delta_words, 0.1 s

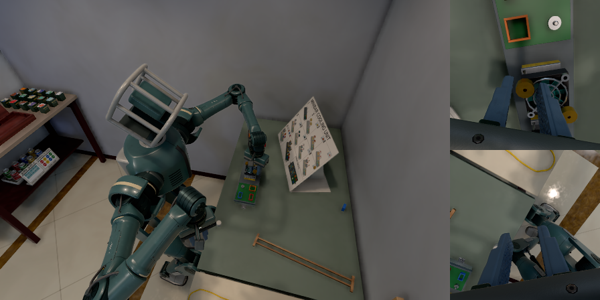R -101 737 360, -1 100 0, -89 -1 -45, 31. L 128 907 793, 0 100 0, -81 0 59, 28. Base. Camera 1011, -2 69 72, 100 2 0

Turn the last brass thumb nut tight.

R right 0 L right 0 ccw 21
